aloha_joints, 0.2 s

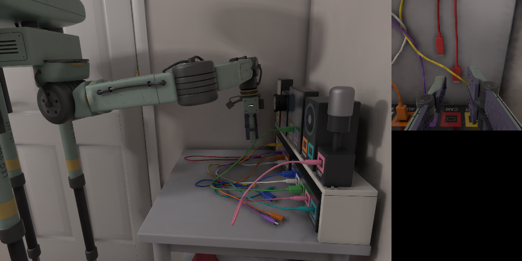R joints 15 96 -87 88 91 -91 73, 738 279 85, 8 0 -100, -1 100 0, 27. Torso joints 611. Base. Camera 659 -620 350, -14 96 -26, 99 13 -4
[0.255, 1.677, -1.527, 1.533, 1.595, -1.590, 1.274, 0.22, 0.611, 0.000, 0.000, 0.000]

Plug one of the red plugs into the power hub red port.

[0.250, 1.626, -1.542, 1.522, 1.604, -1.592, 1.267, 0.19, 0.611, 0.000, 0.000, 0.000]
